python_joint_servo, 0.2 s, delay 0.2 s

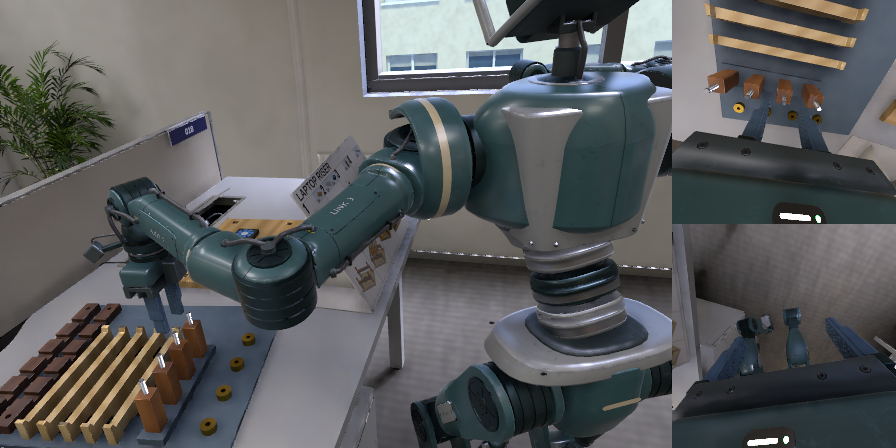R joints 90 43 -80 129 -83 98 -93, 326 -133 209, 0 0 -100, 0 -100 0, 110. L joints 103 134 -94 101 83 -97 34, 98 644 149, 1 0 -100, 92 -40 1, 40. Torso joints 343. Base. Camera -609 477 605, 89 -16 -43, -22 -97 -9
right.servo_j([1.577, 0.758, -1.391, 2.259, -1.450, 1.709, -1.631])
right.gripper.move(0.110)
left.servo_j([1.793, 2.333, -1.636, 1.769, 1.442, -1.688, 0.598])
left.gripper.move(0.040)
torso.move(0.343)
base.move(0.000, 0.000, 0.000)

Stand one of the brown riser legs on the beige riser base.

left.servo_j([1.794, 2.345, -1.680, 1.758, 1.430, -1.650, 0.579])
